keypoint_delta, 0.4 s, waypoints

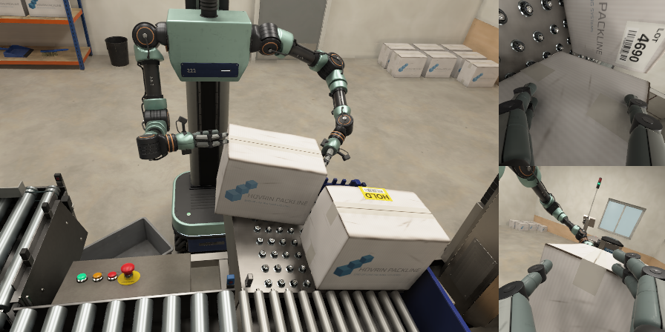R -63 650 989, 93 0 38, 35 -35 -87, 90, tips 0 -53 146, 12 53 147, -12 53 147. L 310 796 1003, -50 43 -75, 9 -84 -54, 126, tips 0 74 146, 12 -74 147, -12 -75 146. Camera 1613, 4 62 79, 100 -7 0

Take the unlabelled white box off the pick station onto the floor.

R488526534532449470489476440t500497499i500502500m500501499 L494495504508500497503499496t500502499m500502501
